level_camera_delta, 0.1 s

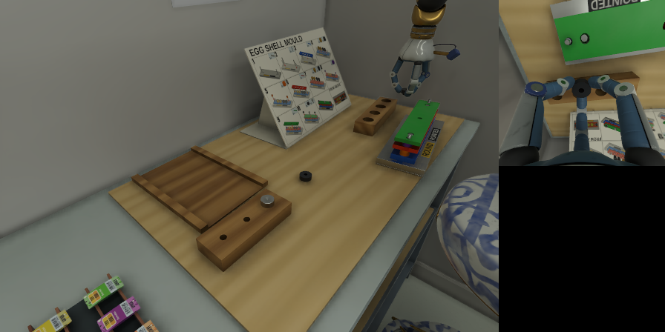R 473 304 849, 0 100 0, -97 0 -25, 25, tips 0 -21 146, 17 10 146, -18 10 146. Base. Camera 425, -3 55 83, 100 5 0

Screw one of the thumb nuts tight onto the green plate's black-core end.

R532490482500484500485t500507497i490493495m510494495 B500500500
